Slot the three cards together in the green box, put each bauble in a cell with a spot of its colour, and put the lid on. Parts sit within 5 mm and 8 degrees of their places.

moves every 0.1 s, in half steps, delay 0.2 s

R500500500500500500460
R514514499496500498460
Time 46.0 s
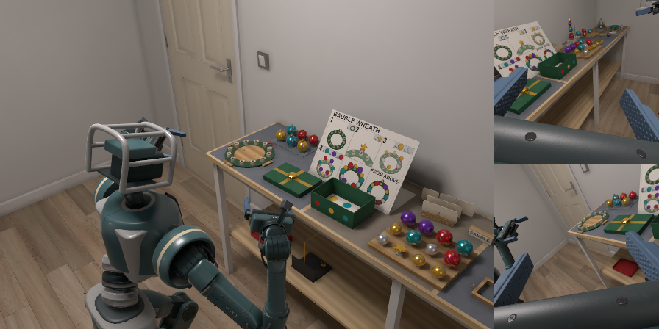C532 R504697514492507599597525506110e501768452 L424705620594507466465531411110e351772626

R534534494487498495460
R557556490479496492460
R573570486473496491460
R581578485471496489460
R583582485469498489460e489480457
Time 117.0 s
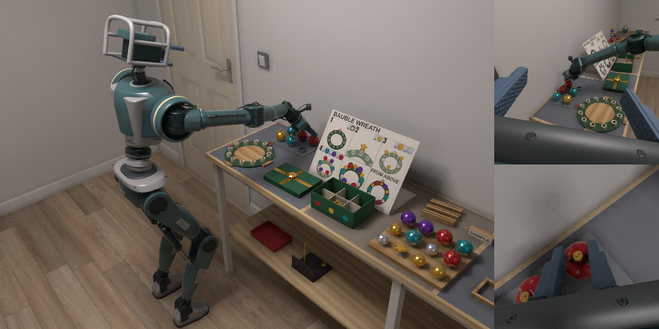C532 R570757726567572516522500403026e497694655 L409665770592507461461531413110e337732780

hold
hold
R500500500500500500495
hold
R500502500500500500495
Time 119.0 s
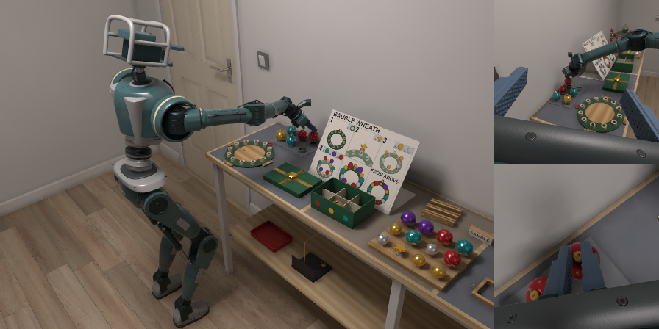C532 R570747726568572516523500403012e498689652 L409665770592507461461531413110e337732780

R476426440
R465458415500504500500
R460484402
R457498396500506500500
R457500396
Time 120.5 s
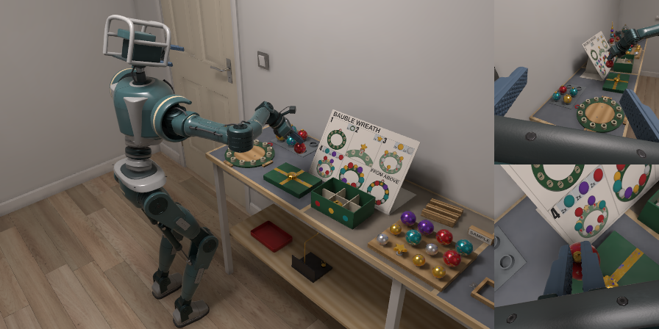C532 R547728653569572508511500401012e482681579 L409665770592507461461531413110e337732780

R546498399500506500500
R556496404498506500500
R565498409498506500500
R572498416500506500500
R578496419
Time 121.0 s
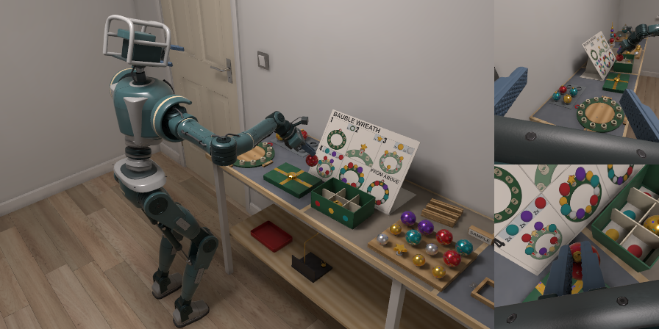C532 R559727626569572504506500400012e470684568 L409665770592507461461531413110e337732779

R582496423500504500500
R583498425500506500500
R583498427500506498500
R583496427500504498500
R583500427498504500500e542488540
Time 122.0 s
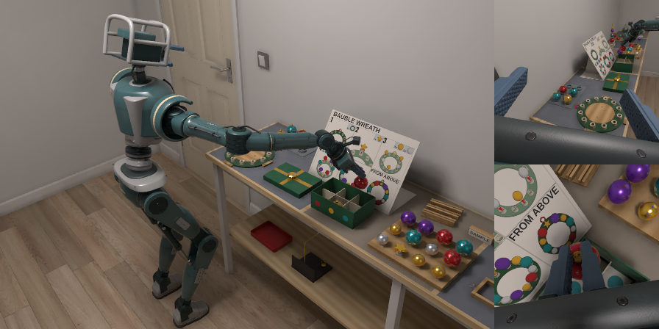C532 R597732589569572499498500400012e485682583 L409665770592507461461531413110e337732779

hold
R500502502
hold
hold
hold
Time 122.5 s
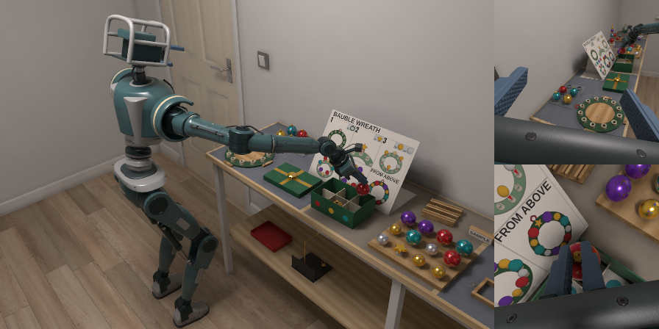C532 R598736589569572499498500400012e486683584 L409665770592507461461531413110e337732779

R500520500500500498500
R500540500
R500552500
R500554500
R498554500
R500552500
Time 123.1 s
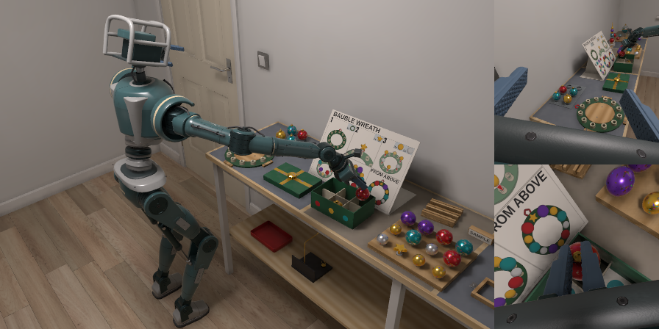C532 R598744588570572499498500400012e487685586 L409665770592507461461531413110e337732779

R500544500
R500534502
R500524500
R500516500
R500508500
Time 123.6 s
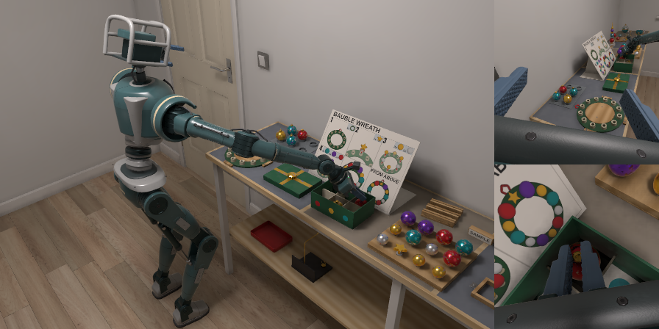C532 R598756589570572499498500400012e489690589 L409665770592507461461531413110e337732779

hold
hold
hold
R500500500500500500509
hold
hold
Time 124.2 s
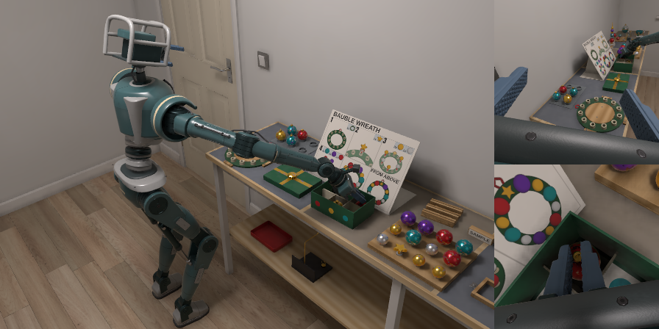C532 R598757589570572499498500400012e489690589 L409665770592507461461531413110e337732779

hold
R500486500
R500458500
R496426504
R493404513
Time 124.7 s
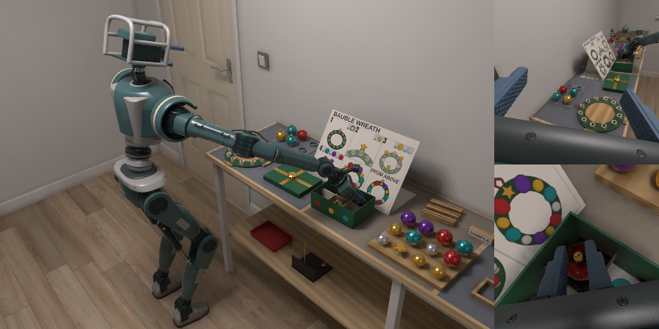C532 R598755588570572499498500400021e489689588 L409665770592507461461531413110e337732779

R485404532500500502505
R472418557
R462444576
R455472589500502500500
R452492598500502502500
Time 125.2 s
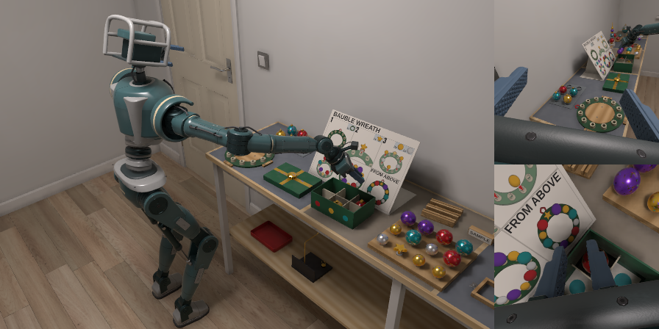C532 R593733598569572499498500400026e483682580 L409665770592507461461531413110e337732779

R450502602e505490506 Le500502500
R450506602500500502500
R450506602500500502500
R450508600
R450508600500500504500
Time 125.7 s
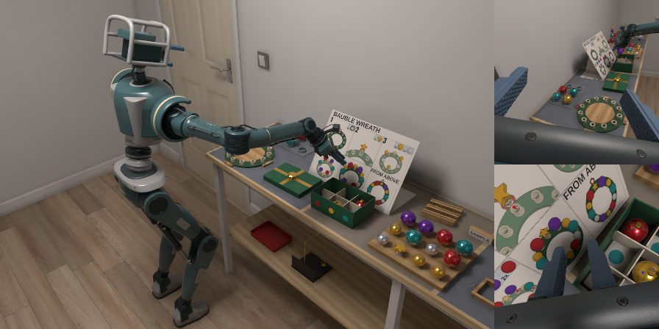C532 R581731624569573498497500400026e484680581 L409665770592507461461531413110e337732779

R450508600
R452506600500502502500
R450506600500502502500e532484555
R450506600500500502500
R450504600500500502500
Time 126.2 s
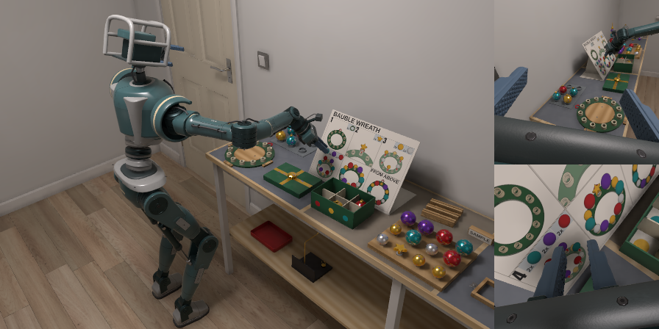C532 R568733650567574497496500400026e491678592 L409665770592507461461531413110e337732779

R450506600
R452506600500500502500
R450508600500500504500
R450506600e521494588
R450506600500500502500e516492591 Le494498499
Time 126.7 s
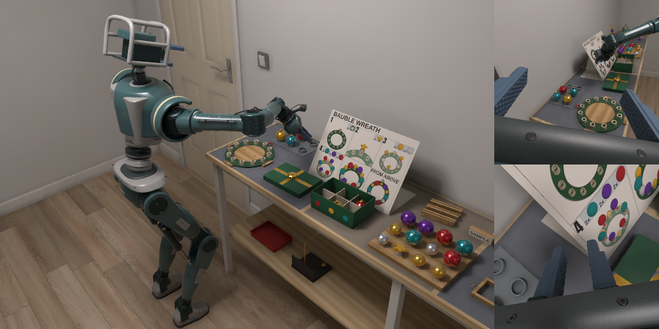C532 R555735677566575497496500400026e499677611 L409665770592507461461531413110e337732780

R452504600e510494593
R450506600500500502500
R450504602
R450506600500500502500
R452510598500502502500
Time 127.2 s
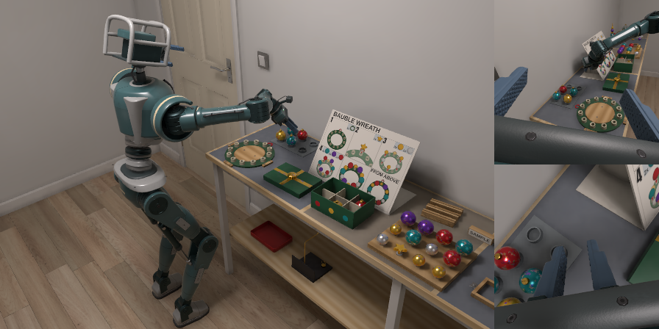C532 R542736704564576497496500400026e501676636 L409665770592507461461531413110e336732779

R455518593
R465530572500500502500e480516575
R480540538e486518544
R493536513
R500520502
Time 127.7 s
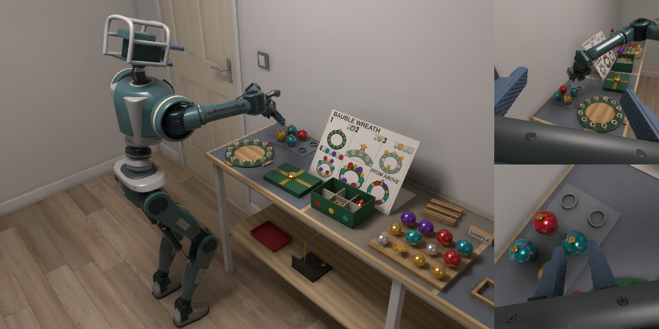C532 R531741727563578496495500400026e497681657 L409665770592507461461531413110e336732779

hold
hold
R516512498
R534524498
R548534499
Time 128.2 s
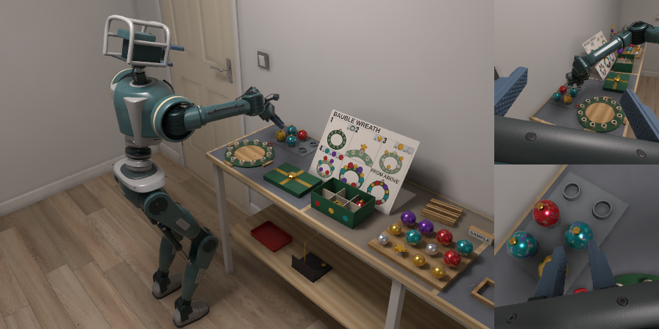C532 R531745728563578497495500400026e497682657 L409665770592507461461531413110e336732780

R548536501
R536534500
R522528500
R510524499
R504520500
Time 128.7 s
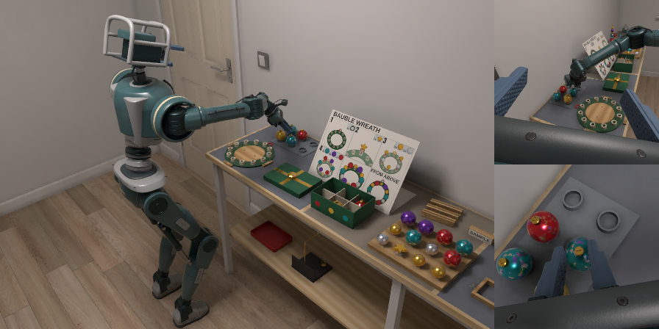C532 R542754727563578497495500400026e496688659 L409665770592507461461531413110e336732780

R500512500
hold
R500500500
R500500500500500500495
hold
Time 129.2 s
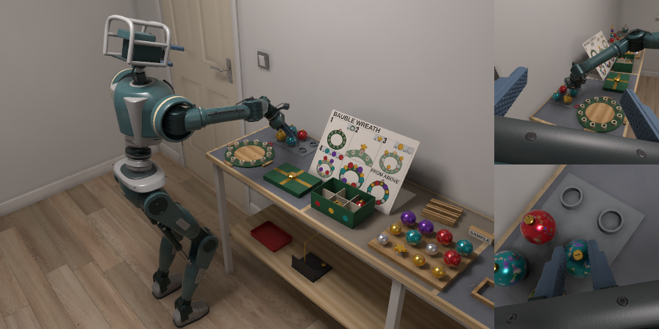C532 R542758727563578497495500400026e496690659 L409665770592507461461531413110e336732780

R500500500500500500495
hold
R500502500500500500495
hold
R500504500500500500496
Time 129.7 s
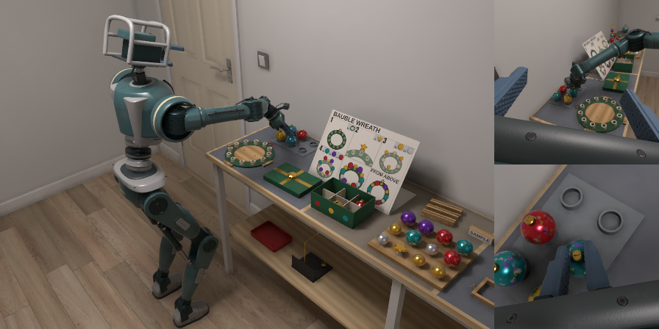C532 R542757727563577497495500400013e496690659 L409665770592507461461531413110e336732780

hold
R500502502500500502497
R500502502500500502497
R500502502500500500497
hold
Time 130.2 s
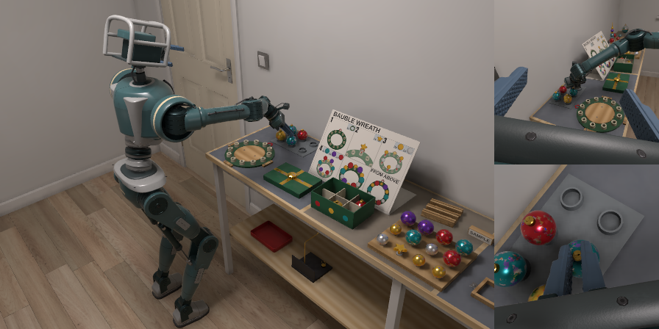C532 R542757727563578496495500400012e496690659 L409665770592507461461531413110e336732780

hold
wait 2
R500474500502498500497
R500444500
R502412500500500500500
R501400494
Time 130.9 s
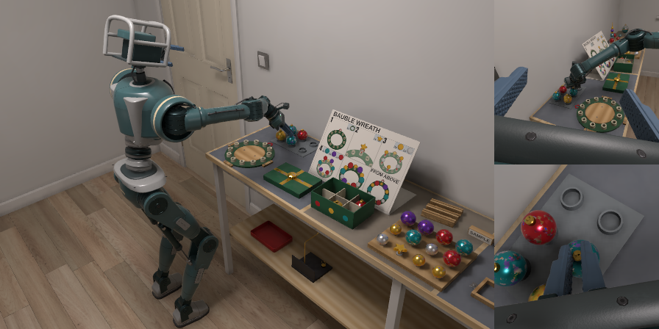C532 R542754727563577497495500400012e497687658 L409665770592507461461531413110e336732780

R507400473500504500500
R516412446500508500500e513448450
R526436421500512500500e513456436
R530456404500514500500
R531468396500516502500
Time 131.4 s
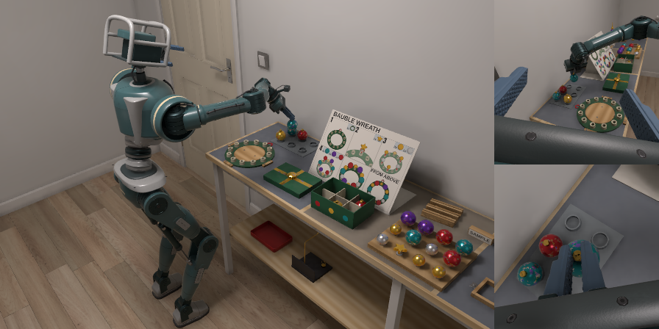C532 R545729720563577495492500400012e499674647 L409665770592507461461531413110e336732780

R531468396500516500500
R531470396498516500500
R531470396498516500500
R531470396500516500500
R531474396500516500500
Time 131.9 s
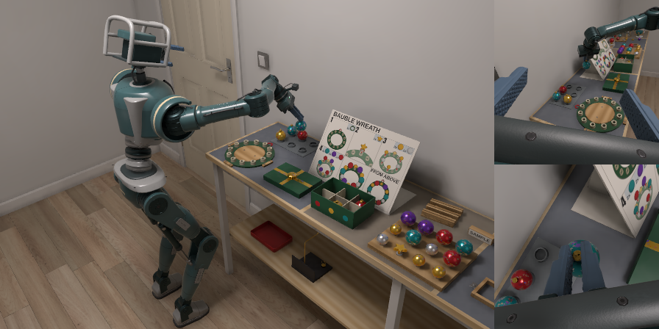C532 R553721692562578486478500402012e500670625 L409665770592507461461531413110e336732780

R531478394500516500500
R531482394500516500500e485496433
R531486392500516500500
R531490392500516500500
R533496392498516500500
